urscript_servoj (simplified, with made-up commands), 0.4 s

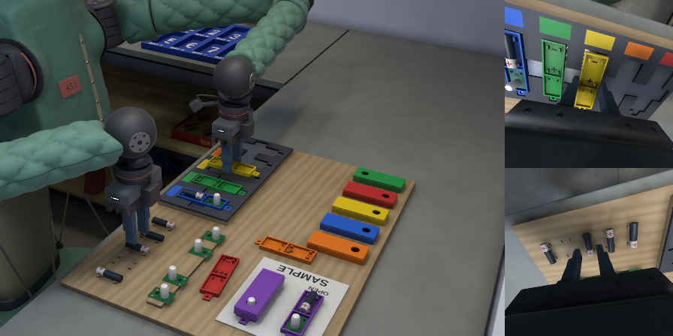R joints 99 83 -90 132 -84 95 -123, 530 -422 876, 0 1 -100, 12 99 1, 28. L joints 102 21 -96 114 100 -84 86, 600 -103 870, 0 0 -100, 12 99 0, 35. Torso joints 471. Camera 1012 -1268 1579, -26 82 -50, 95 32 4
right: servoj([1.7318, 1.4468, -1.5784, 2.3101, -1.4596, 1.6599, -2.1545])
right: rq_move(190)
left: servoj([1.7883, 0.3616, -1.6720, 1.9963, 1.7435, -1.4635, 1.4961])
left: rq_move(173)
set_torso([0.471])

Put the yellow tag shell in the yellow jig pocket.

right: servoj([1.7201, 1.4490, -1.5833, 2.3129, -1.4723, 1.6490, -2.1551])
left: servoj([1.7823, 0.3611, -1.6763, 1.9963, 1.7350, -1.4601, 1.4947])
left: rq_move(187)
